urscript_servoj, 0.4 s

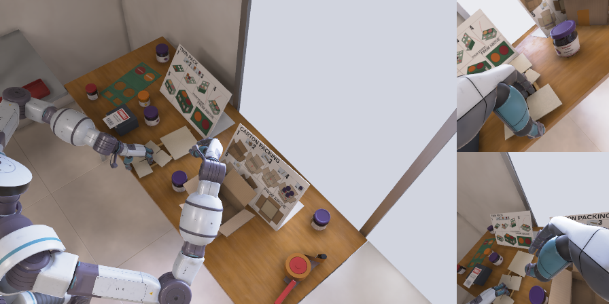R joints 85 42 -34 97 83 -72 52, 799 -127 358, -18 73 -66, 98 12 -14, 27, tips 21 34 153, 30 81 154, 6 82 155. L joints 85 54 -79 122 33 -66 62, 648 142 31, 1 0 -100, -97 22 -1, 78, tips 21 -9 153, 30 -107 154, 6 -107 155. Torso joints 435. Base. Camera 244 -902 1828, 37 39 -84, 77 -63 5
servoj([1.4777, 0.7329, -0.6004, 1.6961, 1.4416, -1.2575, 0.9002]) # right
rq_move(198) # right
set_thumb([0.021, 0.034, 0.153]) # right
set_index([0.030, 0.081, 0.154]) # right
set_middle([0.006, 0.082, 0.155]) # right
servoj([1.4749, 0.9494, -1.3793, 2.1341, 0.5678, -1.1489, 1.0848]) # left
rq_move(88) # left
set_thumb([0.021, -0.009, 0.153]) # left
set_index([0.030, -0.107, 0.154]) # left
set_middle([0.006, -0.107, 0.155]) # left
set_torso([0.435])
set_base([0.000, 0.000, 0.0000])

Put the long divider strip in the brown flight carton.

set_index([0.030, 0.081, 0.155]) # right
set_middle([0.005, 0.081, 0.154]) # right
servoj([1.4684, 0.9479, -1.3806, 2.1300, 0.5606, -1.1445, 1.0861]) # left
set_thumb([0.021, -0.008, 0.153]) # left
set_index([0.030, -0.108, 0.154]) # left
set_middle([0.005, -0.106, 0.154]) # left
